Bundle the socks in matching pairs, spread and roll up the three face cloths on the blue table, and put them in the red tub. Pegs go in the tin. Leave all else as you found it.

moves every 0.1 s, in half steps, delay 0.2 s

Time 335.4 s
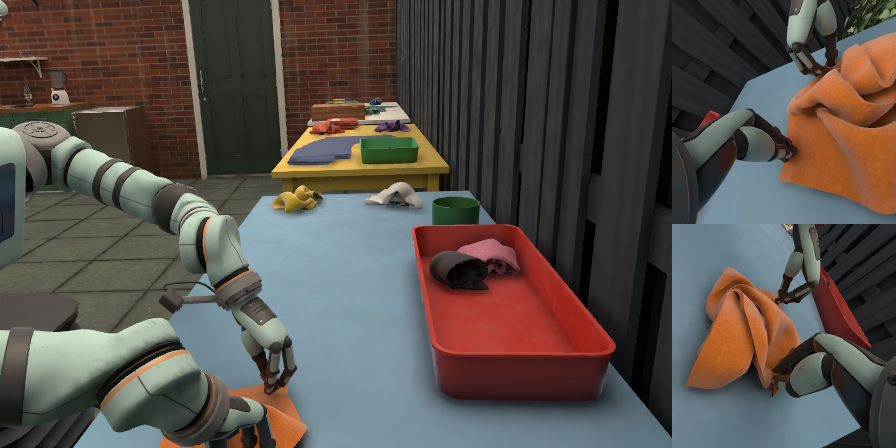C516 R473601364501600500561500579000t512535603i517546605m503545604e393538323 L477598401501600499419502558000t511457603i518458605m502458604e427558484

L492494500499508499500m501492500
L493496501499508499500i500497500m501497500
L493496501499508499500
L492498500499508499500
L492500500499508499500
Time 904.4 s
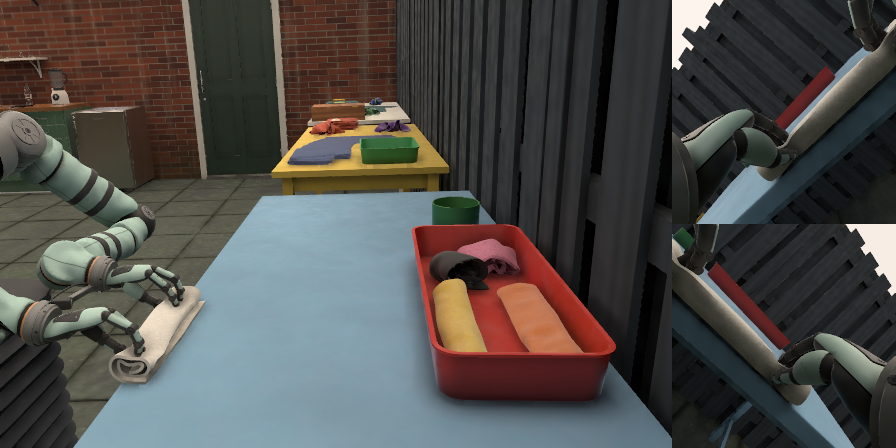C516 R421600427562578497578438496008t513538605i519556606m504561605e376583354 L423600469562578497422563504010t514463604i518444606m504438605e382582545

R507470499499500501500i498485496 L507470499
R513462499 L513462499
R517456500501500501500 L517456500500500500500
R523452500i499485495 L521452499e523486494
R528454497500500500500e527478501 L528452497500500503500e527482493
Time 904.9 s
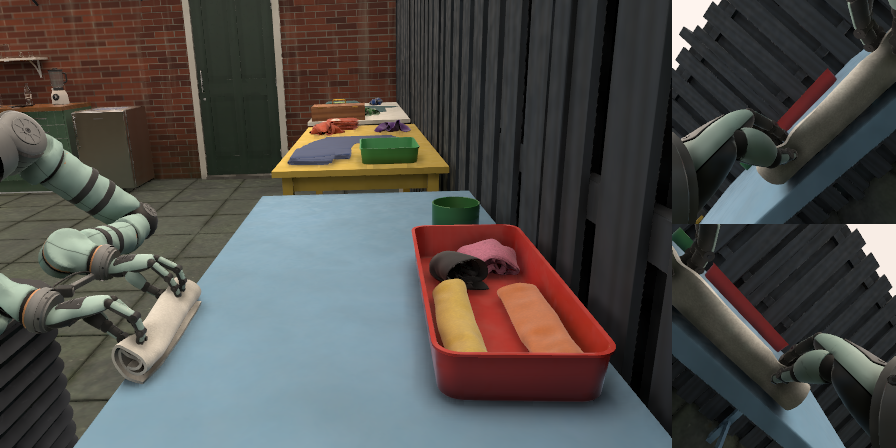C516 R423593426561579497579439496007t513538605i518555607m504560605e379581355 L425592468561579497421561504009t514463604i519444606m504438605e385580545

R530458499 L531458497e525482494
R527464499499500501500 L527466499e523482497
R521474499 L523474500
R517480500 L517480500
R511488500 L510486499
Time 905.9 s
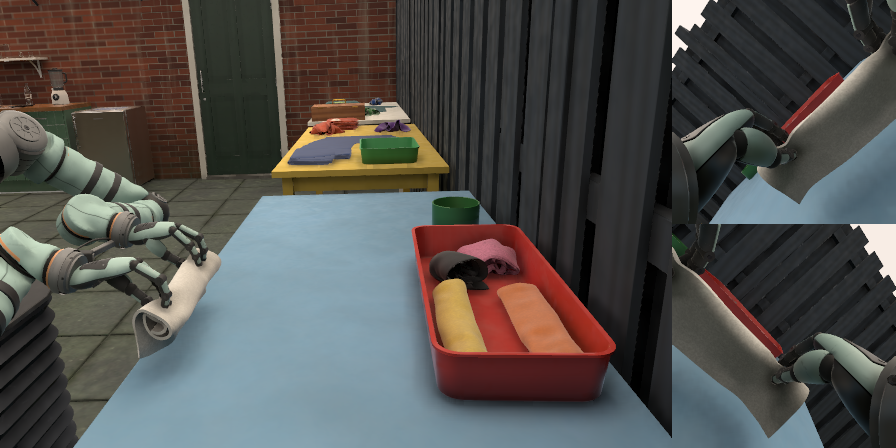C516 R433580426560580496580440496007t513538605i518555606m504559605e386576355 L435580468560580497420560504009t514463604i519444606m504438605e392575543

hold
hold
hold
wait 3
R506488500 L504488499
R513478499501500501500 L513478499
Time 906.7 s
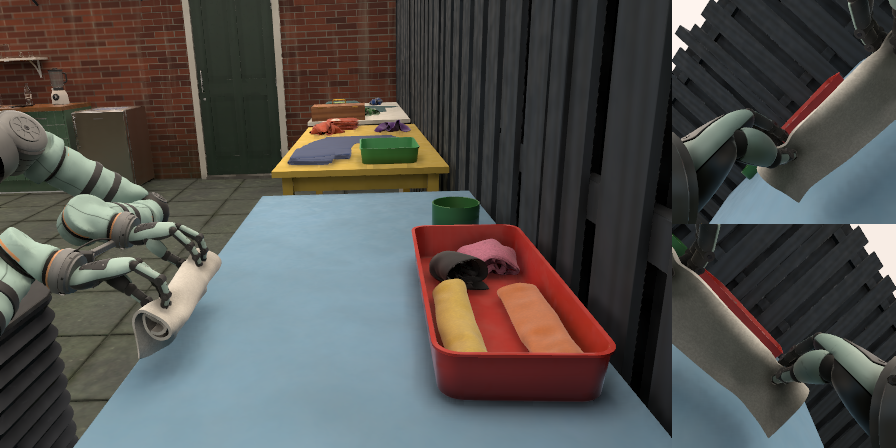C516 R433580426560580496580440496007t513538605i518555606m504559605e386576355 L435580468560580497420560504009t514463604i519444606m504438605e392575544

R523470497 L524470499500500503500
R534462497e525466497 L534462497e525472494
R544454496500500503500e533456496 L544454496e533464493
R551448494 L552448496501500501500e535460493
R557448494t502518493 L557448497e534458491
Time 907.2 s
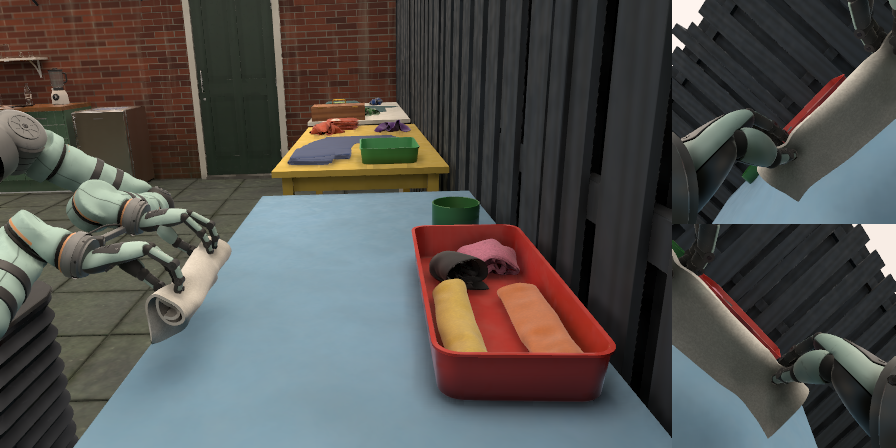C516 R440573425559581497581441496007t513538605i518555606m504559605e390572355 L442573467559581497419559504009t514463604i519444606m504438605e395572542

R558450496501498501500 L559450497500500503500e533456493
R561454496 L559454497e530456493
R562460494501500501500 L561458496e527456493
R564462496 L565462497500500500500e525456491
R566462496500500500500 L566464498e524458490
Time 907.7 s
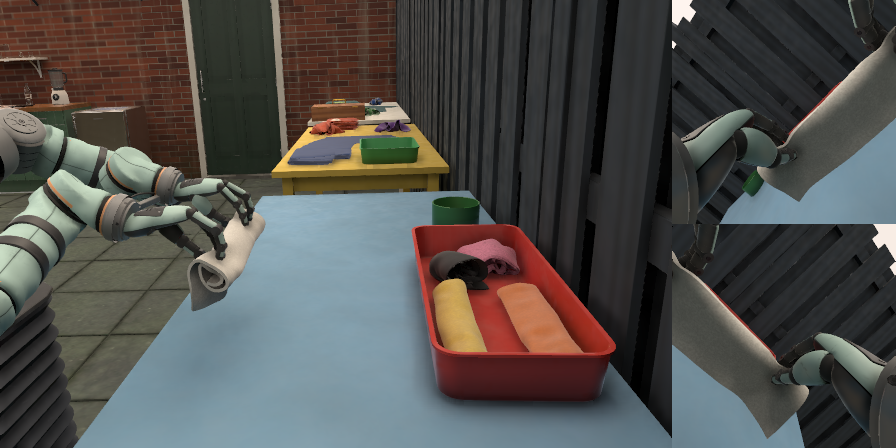C516 R459560424557582498582443496007t513537605i518555606m504559605e399556355 L461560466557582497418557504009t514463604i519444606m504438605e406558539

R569466496499500501500 L568464497499500501500e521460487
R571466497 L571466497e521460484
R571468497500498500500 L571470497500500500500
R572474496501498501500 L572474498
R572478496 L574476497500502500500
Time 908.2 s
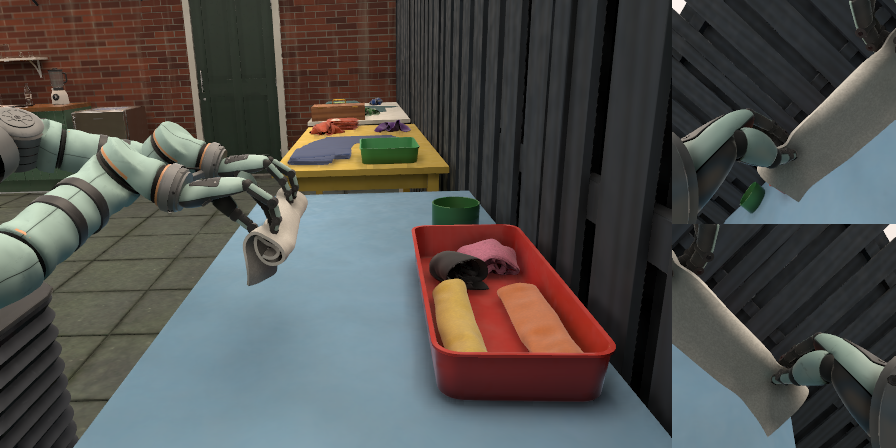C516 R479551423555583497583445496007t513537605i518555606m504559605e405546358 L481552465555583497417555504009t513463604i519444606m504438605e412547535

R572482496500500500500 L574482497
R572486496 L572486498500500500500e517470466
R572490496 L571490497e515470462
R572492496 L572492498e515474456
R572494496 L572494496
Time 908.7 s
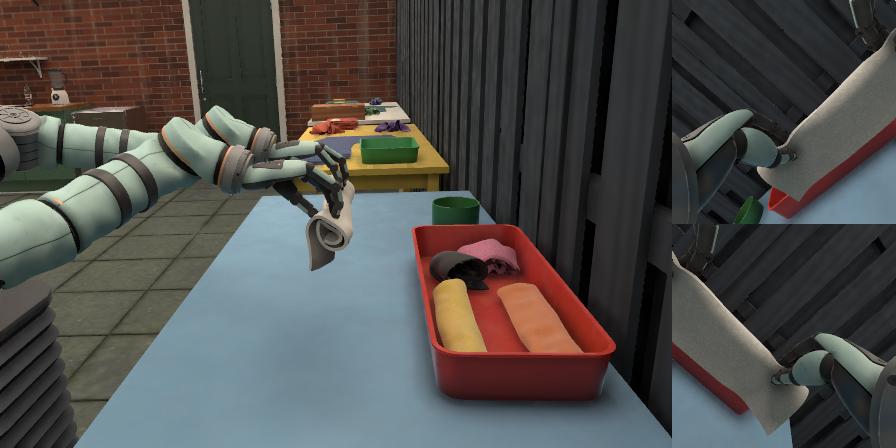C516 R498548422554584498584446496007t513537605i518555606m504559604e409540364 L500548464554584497416554504009t514463604i519444606m504438605e416541529

R574496497 L574496497
R574496497 L574496497
R564496496 L564496498
R549496496499500499500 L549496498501500499500
R535496498 L535496498
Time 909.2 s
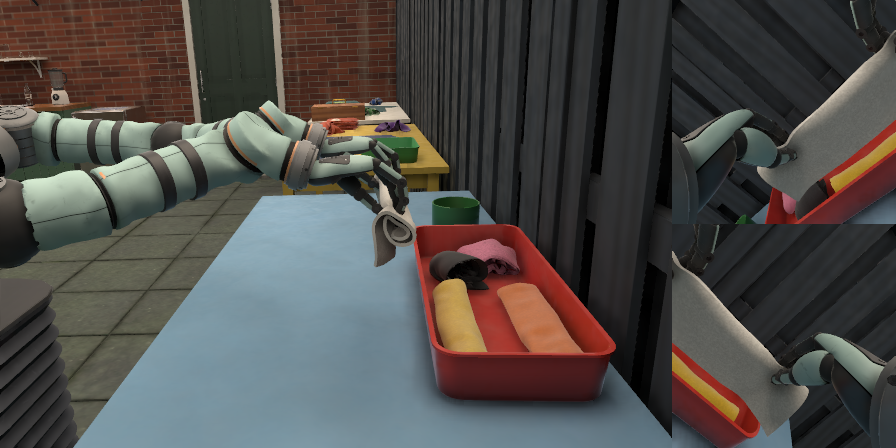C516 R519547421554584498584446495007t513537605i518555606m504559604e414533379 L521547463554584497416554504009t513463604i519444606m504438605e420533514

R521496499 L523496500
R507498499
hold
hold
hold
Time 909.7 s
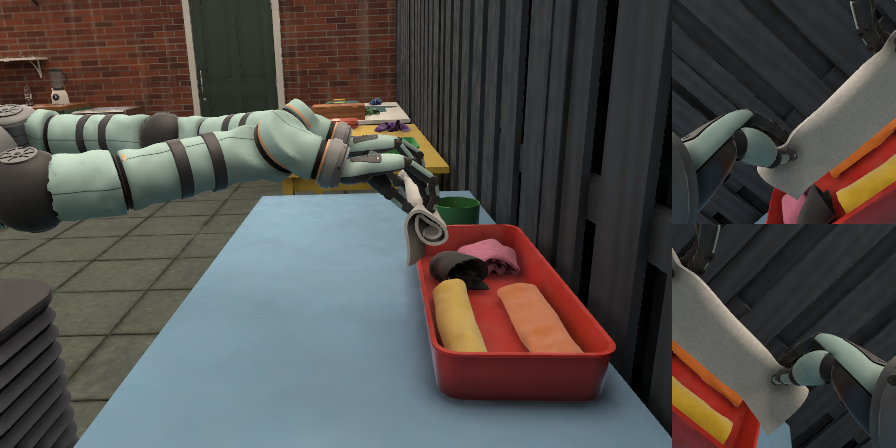C516 R527547421554584498584446496007t513537605i518555606m504559604e415528392 L529546463554584497416554504009t513463604i519444606m504438605e420528500

hold
R493496499
R490496499
R487496499
hold
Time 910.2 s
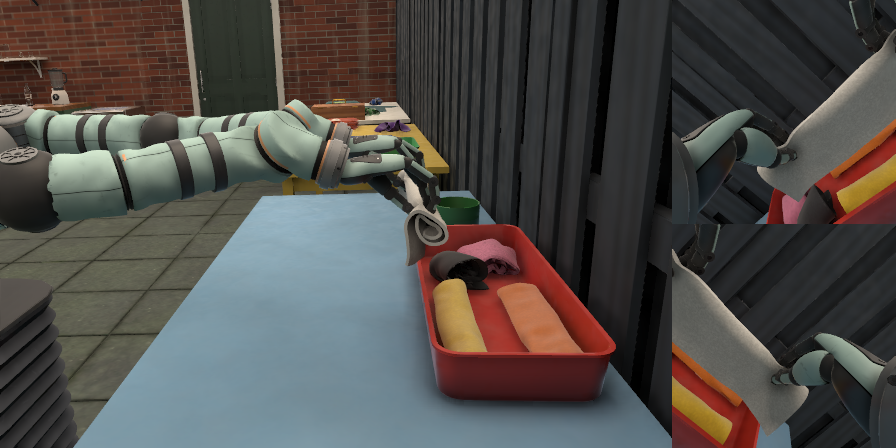C516 R527547421554584498584446496007t513537605i518555606m504559604e415528393 L529547463554584498416554504009t513463604i519444606m504438605e420528500

R493498499
hold
hold
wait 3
B504500500
B514500500
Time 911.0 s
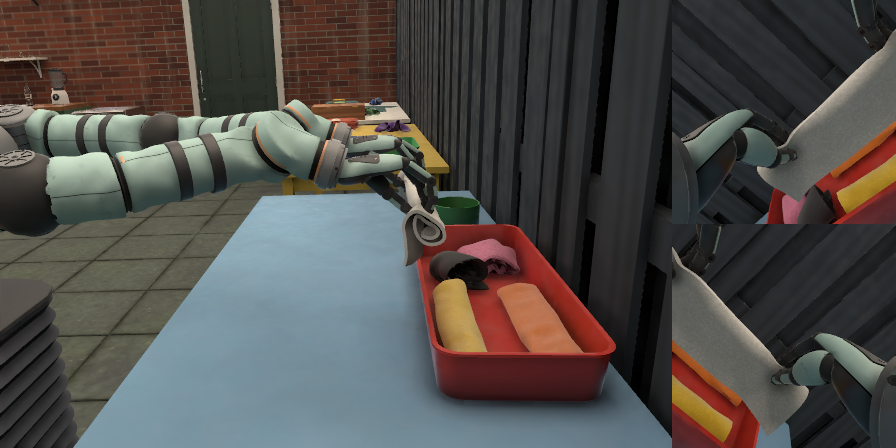C516 R527547421554584498584446496007t513537605i518555606m504559604e415528391 L529547463554584498416554504009t513463604i519444606m504438605e420528500

L499500501 B526499500
B536499500
B543499499
B545499499
B542499500
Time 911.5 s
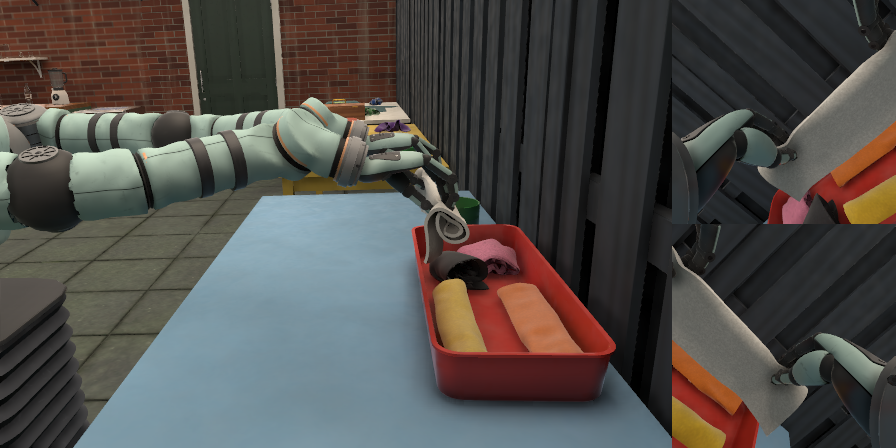C516 R536546420555584498584445496007t513537605i518555606m504559604e426528391 L539546462555584498416555504009t514463604i519444606m504438605e430528498

B535499500
B524499500
B511500500
hold
hold
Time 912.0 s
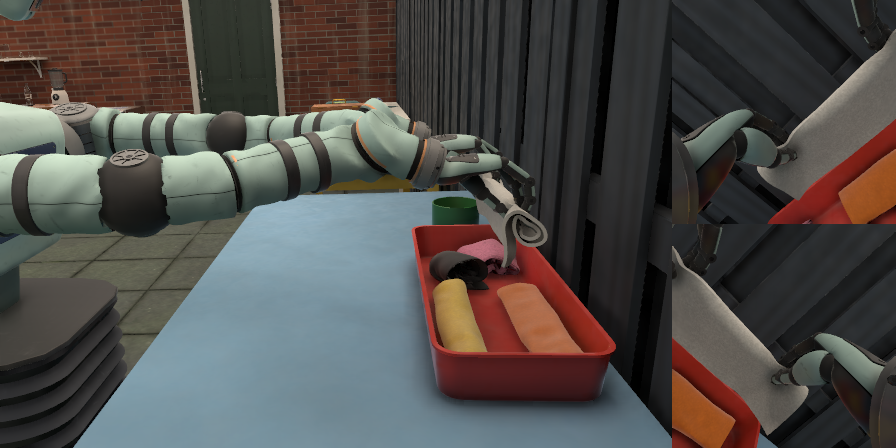C516 R558548418554584497584446496007t513537605i518555606m504559604e446528388 L561547460554584498416554504009t513463604i519444606m504438605e451528498

L487498501
hold
hold
hold
L493494501
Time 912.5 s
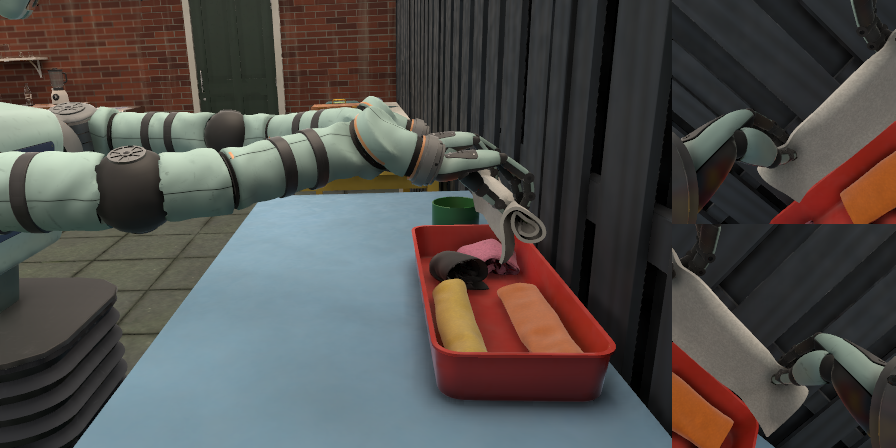C516 R557546418554584497584445496007t513537605i518555606m504559604e446528389 L560547460554584498416554504009t513463604i519444606m504438605e451528498

hold
hold
hold
hold
hold
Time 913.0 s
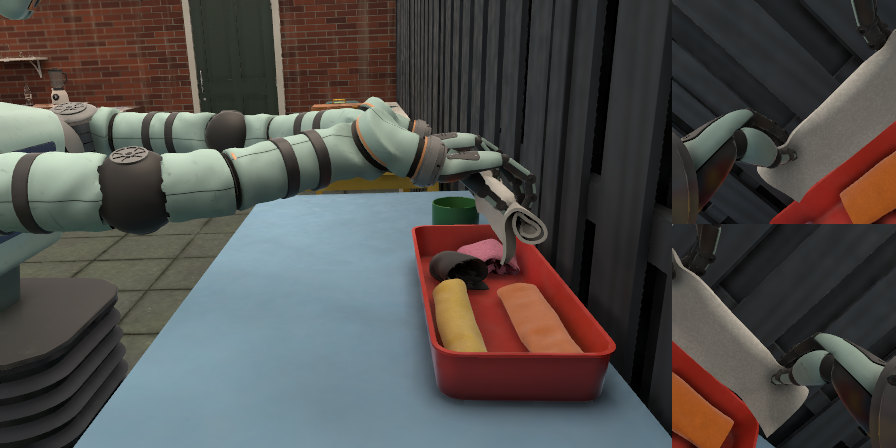C516 R558547418554584497584446496007t513537605i518555606m504559604e446528389 L561547460554584498416554504009t513463604i519444606m504438605e451528497

L493498501
R494510500e503524508 L493510501e503522492
R496532501e509560506 L494532500e508558497
R499550501500500503500e511586503 L497550500500500503500e513584501
R500552497e514594500 L500552500e516592501
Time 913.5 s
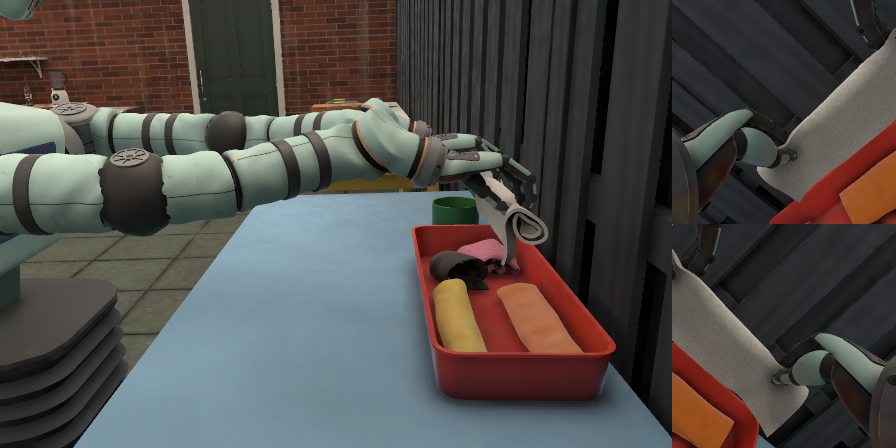C516 R558548418554584498584445496007t513537605i518555606m504559604e446530389 L561548460554584497416554504009t513463604i519444606m504438605e451530497

R499544499e513594501 L499544501e514592500
R493526499500500497500e513588507 L493524501500500497500e513588496
Re510572513 L490504501e510572490
R490490499499500496500e504534518 L490490501501500496500e504534484
Re500504514 L493488501e499504487
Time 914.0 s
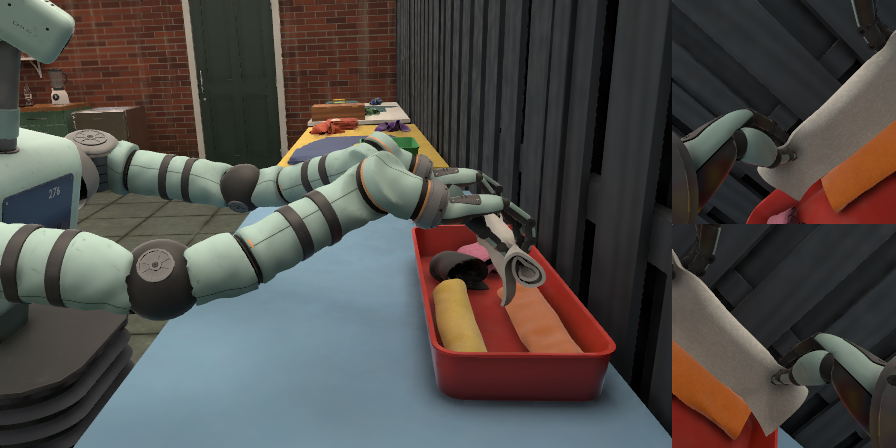C516 R558561418553585498585447496007t513537605i518555606m504559604e450556388 L561562460553585497415553504009t513463604i519444606m504438605e455555499

R493490501
hold
hold
hold
hold
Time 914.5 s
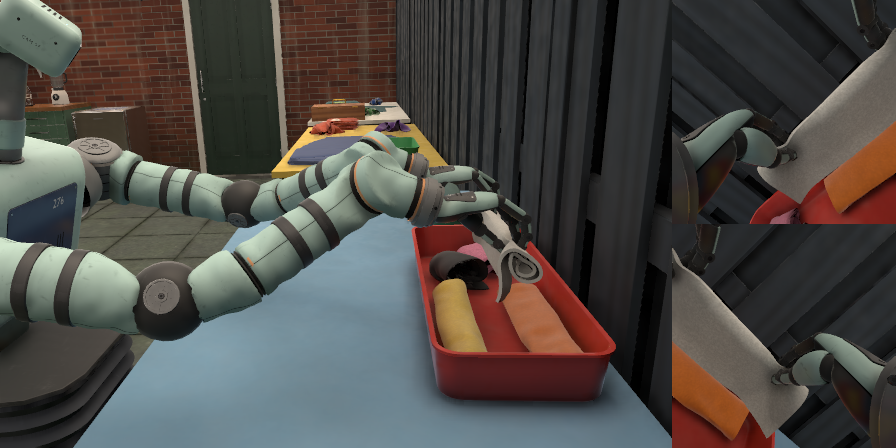C516 R557560418555584497583445496007t513537605i518555606m504559604e450561390 L560560460555584498416555504009t513463604i519444606m504438605e455560497

hold
hold
hold
R497498500 L497498500
R508498500 L506498500
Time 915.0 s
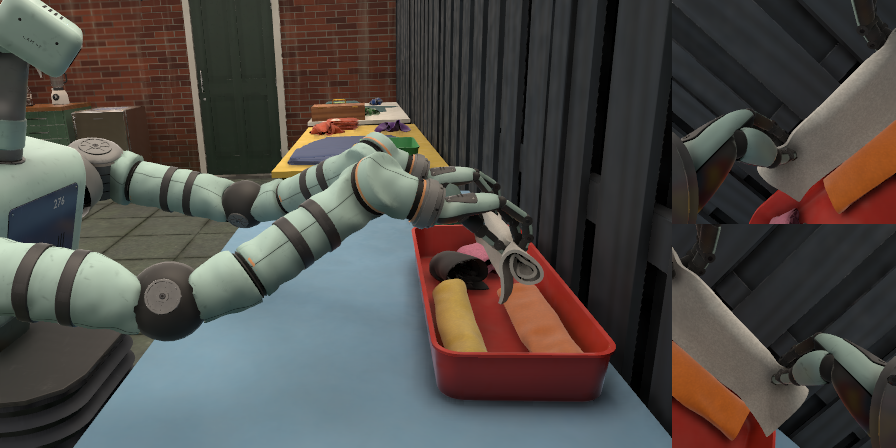C516 R557560418555584497584445496007t513537605i518555606m504559604e450561390 L560560460555584498416555504009t513463604i519444606m504438605e455560497

R517498500 L513498499
R520498500 L517498500499498501500
R518496499501500501500 L514496500
R507496499 L506496500
R497496500
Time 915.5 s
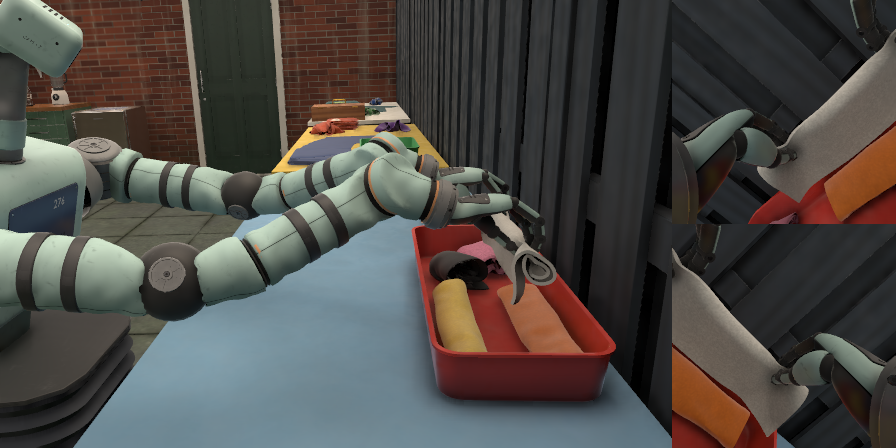C516 R562561418554584497584446496007t513537605i518555606m504559604e451556393 L564561460554584497416554503009t513463604i519444606m504438605e456555495

hold
L493496501
hold
hold
hold
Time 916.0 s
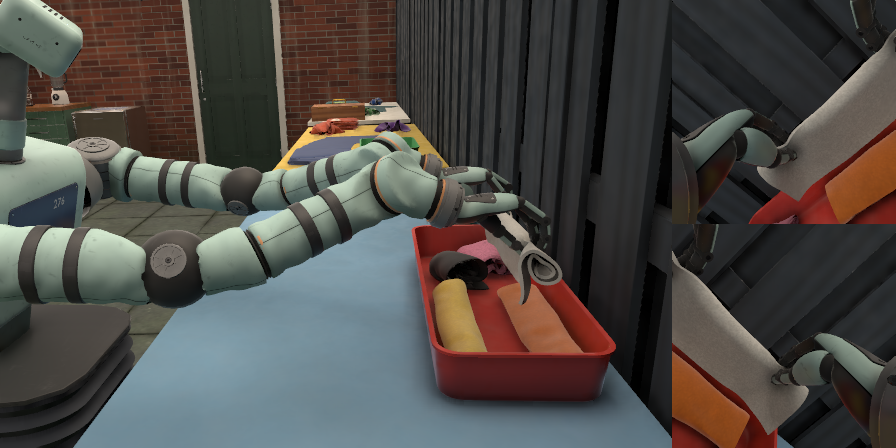C516 R563560418554584498584446495007t513537605i518555606m504559604e452553394 L565561460554584498416554503009t513463604i519444606m504438605e456553493

hold
L493496501
L490496501
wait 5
R494506500e501504507 L496506501e501502493
R497526500499500501500e507532510 L497526500501500501500e506532489
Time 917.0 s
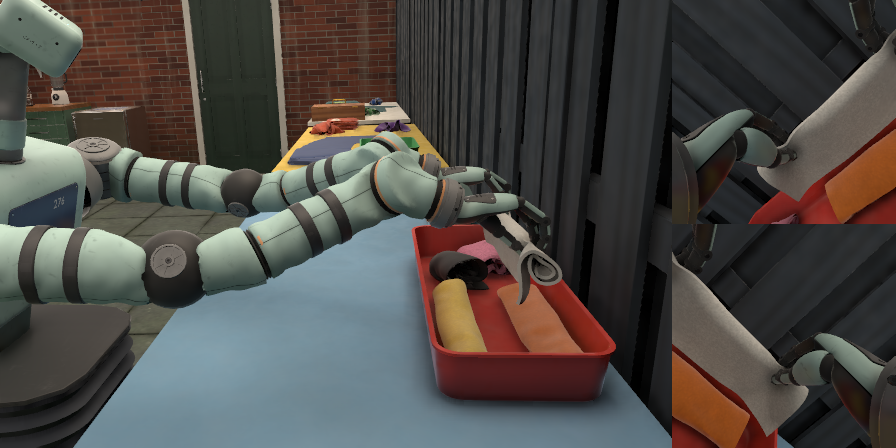C516 R563561418554584498584446495007t513537605i518555606m504559604e452553394 L565560460554584497416554503009t513463604i519444606m504438605e456554494

R500544500e513566510 L499544499e513566487
R501550499e516586510 L501550501e514584489
R499538499e514584511 L499538501500500500500e514582486
R493518499e513568516 L493516501e511568483
R487494501e507536518 L489494500500500497500e506536483
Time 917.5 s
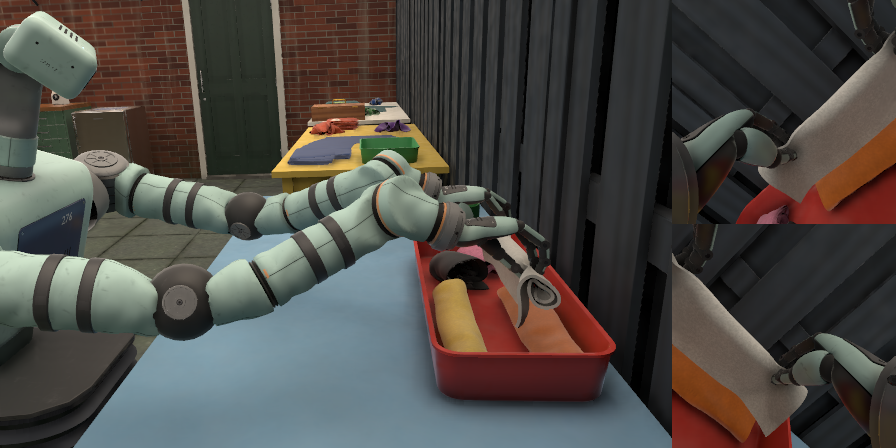C516 R564570418553585498585447496007t513537605i518554606m504559604e454567396 L565570460553585498415553504009t513463604i519444606m504438605e458568492

R489482500e501504513 L490484501e501504487
Re499490504 Le497490494
L494498500
hold
hold
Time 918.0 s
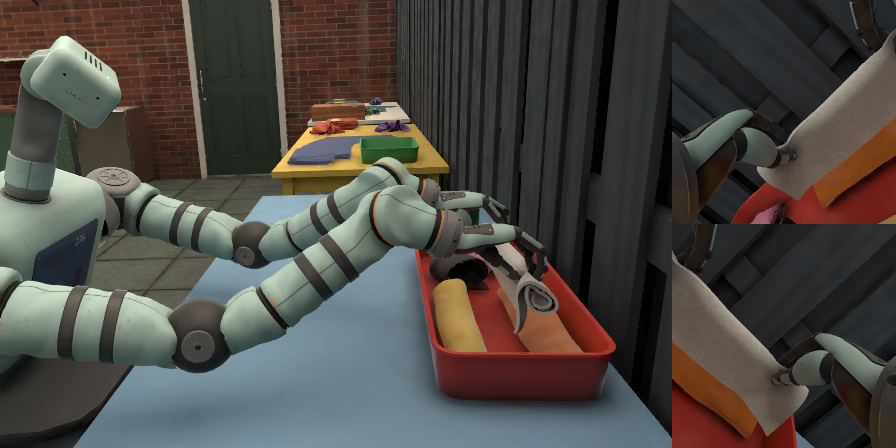C516 R563571418554584498584446496007t513537605i518555606m504559604e455577399 L564571460554584497416554504009t513463604i519444606m504438605e459578489

hold
hold
hold
hold
R501502499 L500500500
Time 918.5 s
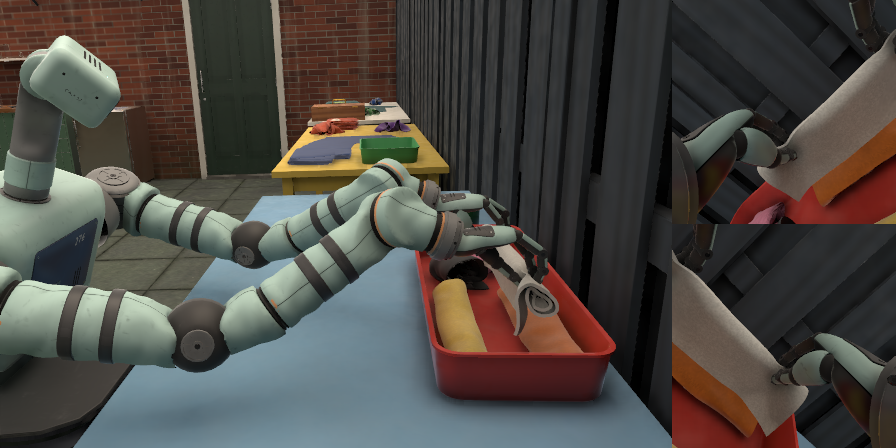C516 R563572418554584497584446496007t513537605i518555606m504559604e455577399 L565572460554584498416554504009t513463604i519444606m504438605e459578489

R507504499 L503504500
R511506500500500497500 L506508500
R514510500 L508510500
R517516497 L511516500500500503500
R517520497 L511520500
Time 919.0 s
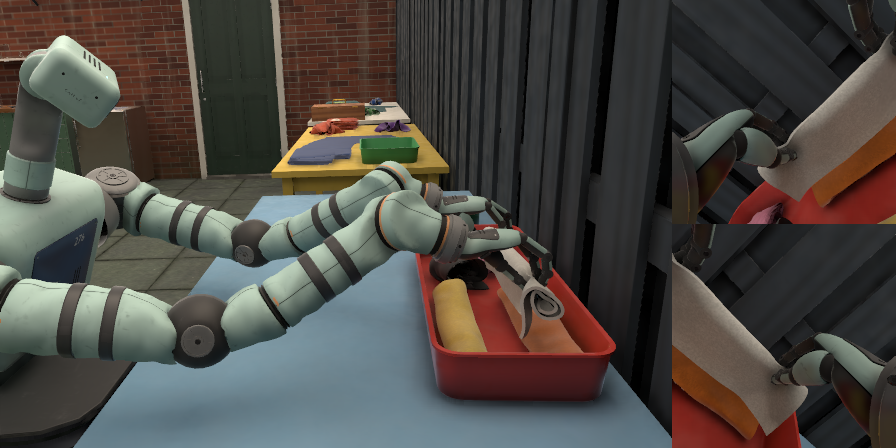C516 R565573418554584497584446496007t513537605i518555606m504559604e455575399 L566573460554584498416554504009t513463604i519444606m504438605e459577489

R510520499 L507522499
R504524499 L503524500500502503500
R499526499499500501500 L500526500500502506500
R493526499500500506500 L496526501501500507500
R490526499500500508500 L493526501500500508500
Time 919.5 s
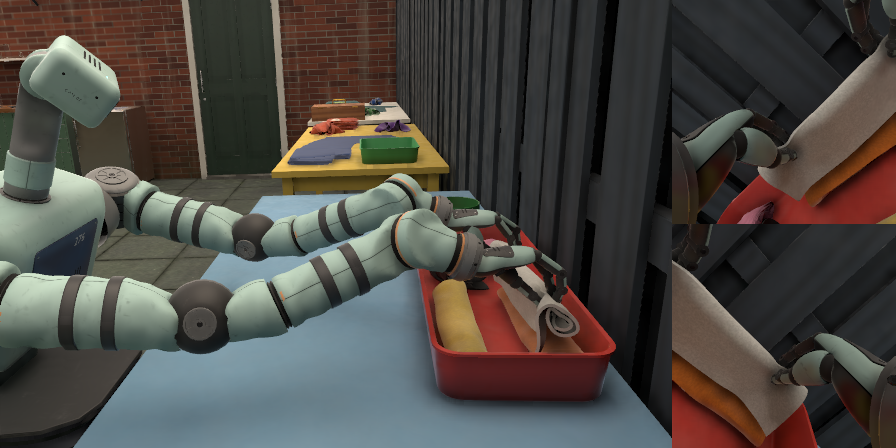C516 R570580418554584497584446496007t513538605i518555606m504559604e456571399 L569580460552585497415552504009t513463604i519444606m504438605e460574488

R487526499500500511500 L492526500500500508500
R480522500500498514500 L486524500501500513500
R473520501500498517500 L482520501501500516500
R470518501501500518500 L479516501501500516500
R470518501501500518500 L479514501501500516500
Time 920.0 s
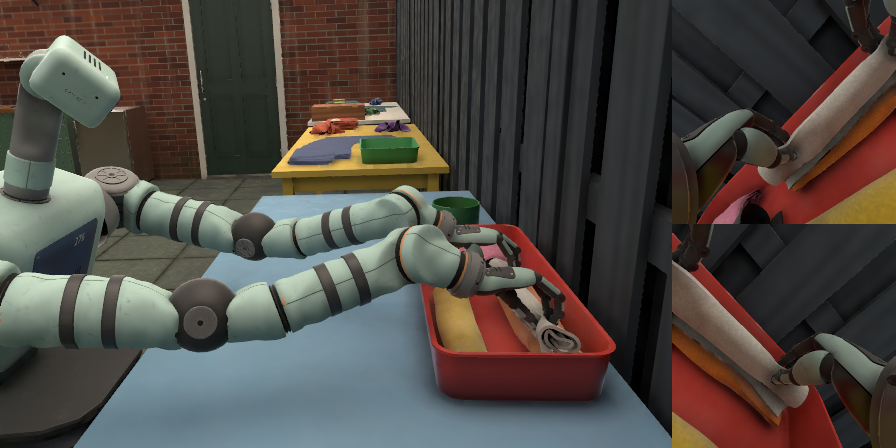C516 R568589418545589497589455496007t513537605i518554606m504559604e456572400 L568589460543590498410543504009t513463604i519444606m504438605e460573488

R472516500501500518500 L479516501500500517500
R472514500501500518500 L477516503500500517500
R475514500500500517500 L479512501500500514500
R479512501500500514500 L484512501500500511500
R483508500500500511500 L489508500501500510500
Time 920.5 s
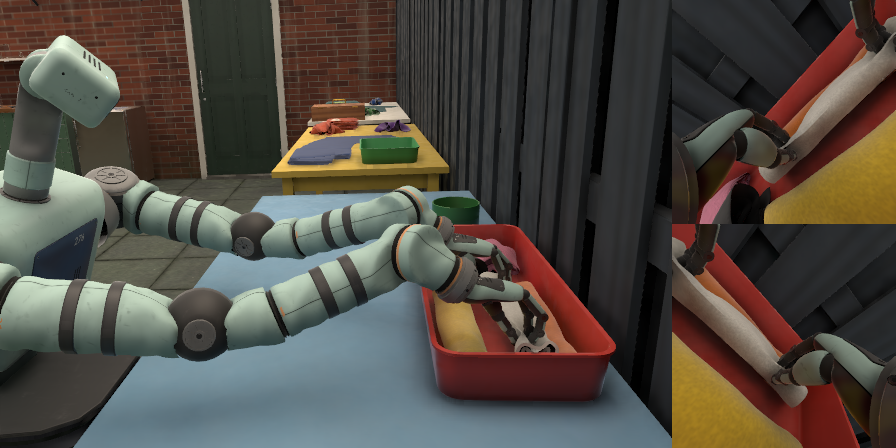C516 R561594418530596499595470496006t513538605i518554606m504558604e455574401 L563594460529596499404529504009t513463604i518445606m504439605e460573487

R487506499 L490506501501500507500
R490504499500500503500
R494502500
hold
hold
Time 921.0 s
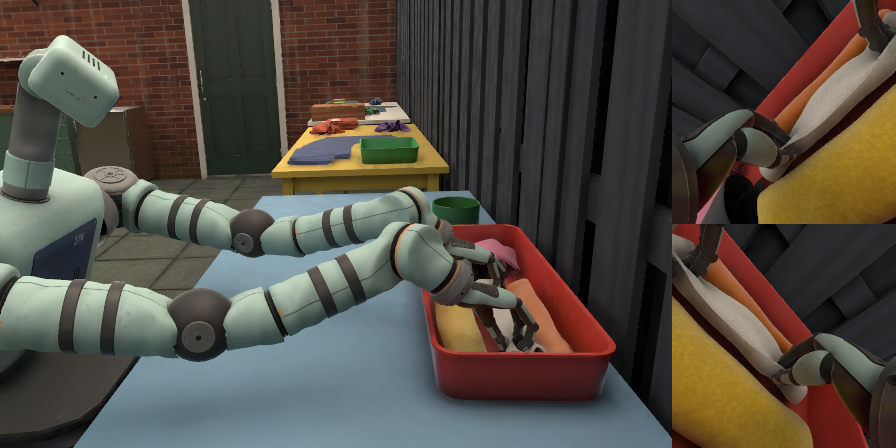C516 R559596418524597499597476496006t513538605i518554606m504558604e455575401 L562596460523597499403523505009t513463604i518445606m504439605e460572486

R496498499t502518493
R497498497500500503500t501512496i499488497m500497501 L496496501500500503500t501492497i499510497m500503500
R497498497t500498499i500494498m500496501 L496494501t500503499i499505498m500505500
R496496499500502503500t500493499i500495499m500492501 L494492503500500503500t500509500i499502499m500507501
R496496499501502504500t500488498i500501499m500498500 Lt500512500i499498500m500504501
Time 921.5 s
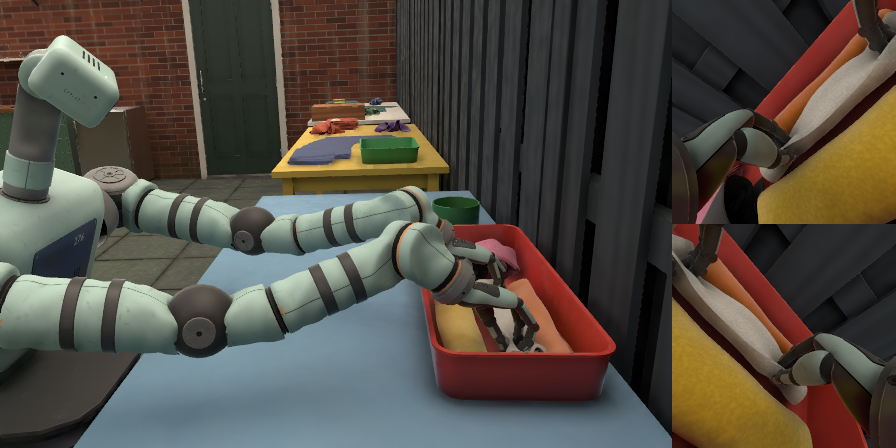C516 R559596418522597499597478496007t512536605i518554606m504558605e456573401 L562596460522598499403522505010t513465605i518445606m504440605e460570486

R497498497501500504500t501494498i499498499m500495500 L493496501500500503500t500508499i500499500m500504500
R496498499500500503500t501491497i499504499m500501500 Lt500509499i500496500m500499500
R496496499500500503500t500495499i500504500 L494496500500500503500t500504500i500497500m500499500
R496496499500500503500t500495500i500508500m499507500 Lt500503500i500494500m500496500
R494498497500500503500t500498501i500508500m499507500 L493496501500500503500t500500501
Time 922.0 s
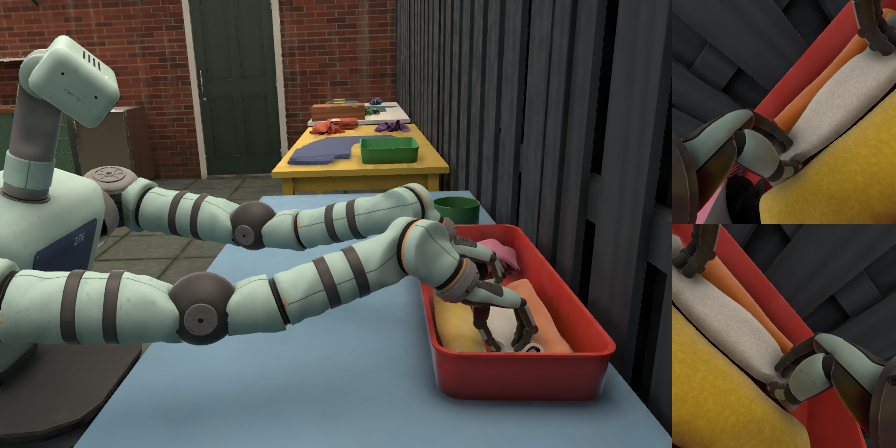C516 R559596418519598499598481495017t513523603i517553605m504553605e456569401 L562596460520598499402520505022t513479604i518444605m504445605e461568486

R494498497t500499501m499506500 Li500496500m500497500
R493496499500500503500i500504501 L492496503500500503500t500499500m500498500
R493496499m500502501 Li500499500
hold
Rm501500501 Li500502500m499499500
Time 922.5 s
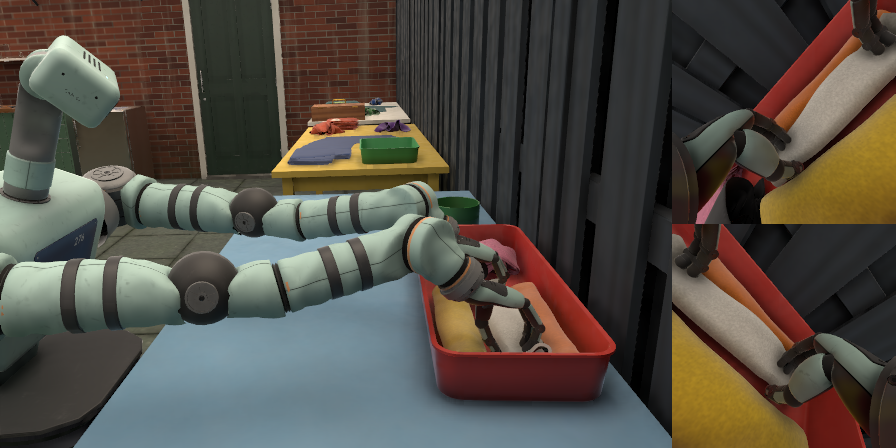C516 R560596418517599499598483495028t513520604i517561605m503561605e457562402 L563596460517599499402517505027t513480605i518439605m504441605e461561485

Ri501500500
Ri501499500m500499500 Li500502500
Rm500498499
Ri500498500
Li500501500m500500501
Rm500499500 Lm501500501
R489496500 L489496503
R489492500499500499500 L489490503499502499500i500501500
R487484499500500497500i500499500 L489484503500502497500
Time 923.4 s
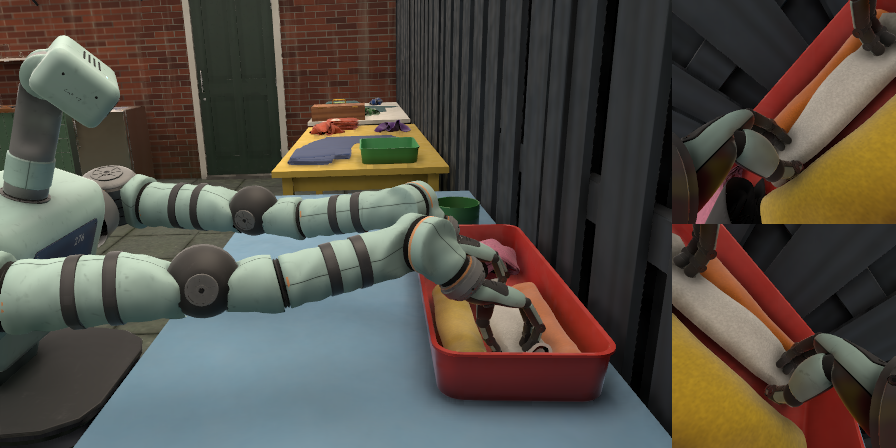C516 R560596418517599499598483495027t513520604i518559605m504559605e457560402 L563596460517599499402517505026t513479604i518441605m503441605e461560485

R486476500501500496500 L487480501500500497500
R486472500500500494500 L484472501500500494500
R487466499500500494500 L486466503500500494500
R486462500500500492500 L489464503500500492500m500501499
R486462500499500487500 L487462501499500487500
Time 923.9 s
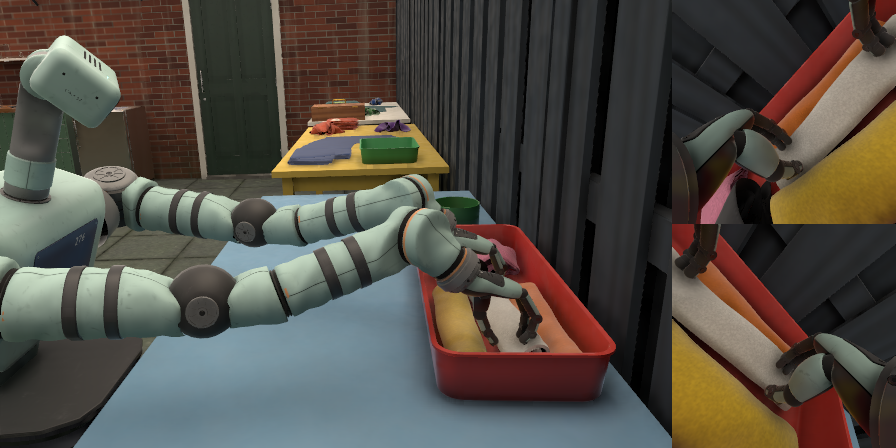C516 R559592418520598499598480495026t513520604i518558605m504559605e457567402 L561592460520598499402520505026t513479604i518442605m504441606e461568486

R489464500499500487500 L487464501500500486500
R492464500499500487500 L490462501500500486500
R492466500499500487500 L492466500499500487500
R492470500499500487500 L492470500500500489500
R493476499500500492500 L493476501500500492500
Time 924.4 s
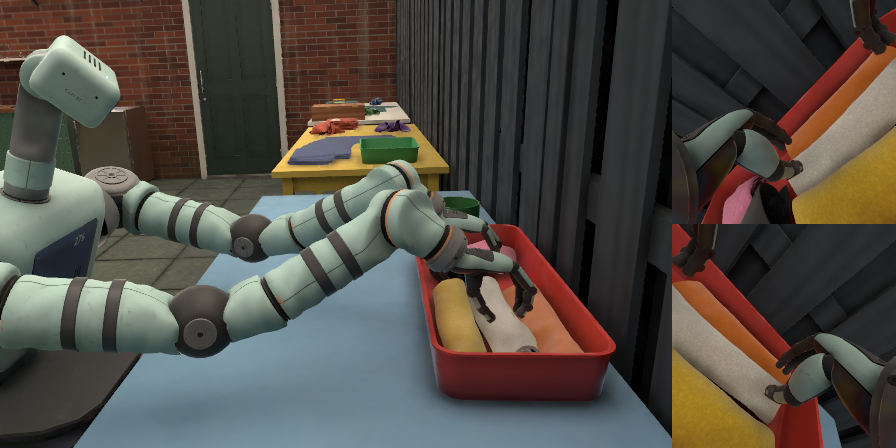C516 R558582418530595498595470495026t513520604i518558605m504559605e455574401 L560582461530595498405531505025t513479604i518442605m504442605e459574486

R494482500500500494500 L494482500500500494500
R496488501 L496488499
R497494500500500497500 L497494500500500497500
L496496501
L496496501
